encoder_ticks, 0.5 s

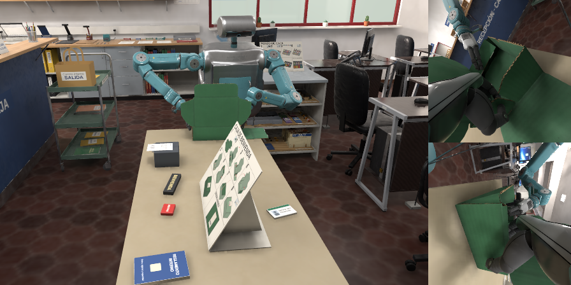R joints 10 96 -40 134 -53 -3 65, 405 -275 54, 68 3 -73, 6 99 9, 55, tips 15 16 124, 16 90 125, 2 82 125. L joints 56 16 -63 107 52 -70 -30, 432 -57 29, 29 -3 -96, 13 99 1, 0, tips 17 -35 107, 20 -49 107, 7 -48 66. Torso joints 230. Base. Camera 2172 -489 715, -91 16 -39, 18 98 0
2159,3139,1595,3569,1442,2018,2787,55,15,16,124,16,90,125,2,82,125,2681,2233,1330,3270,2637,1251,1706,0,17,-35,107,20,-49,107,7,-48,66,230,0,0,2048

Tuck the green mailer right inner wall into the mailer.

2611,3133,1205,3534,1598,2164,2666,58,16,10,125,22,78,125,4,85,125,2672,2236,1327,3257,2641,1266,1693,0,20,-55,94,23,-34,95,7,-46,67,230,0,0,2048
